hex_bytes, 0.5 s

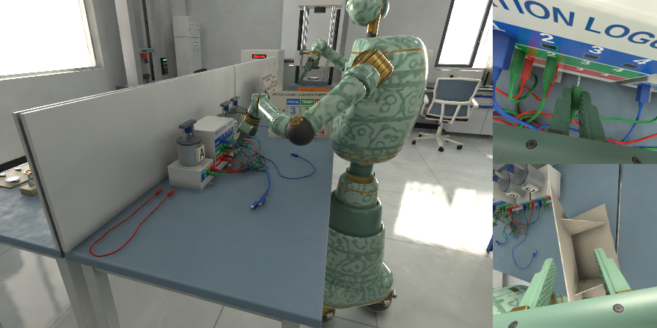R 333 186 1726, -50 75 -42, 1 49 87, 50. L -35 411 1150, -44 89 15, 30 -1 95, 11. Base. Camera 499, 0 40 92, 100 -1 0

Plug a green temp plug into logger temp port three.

8008008008008008008B28788128408197F680EFFF800800800
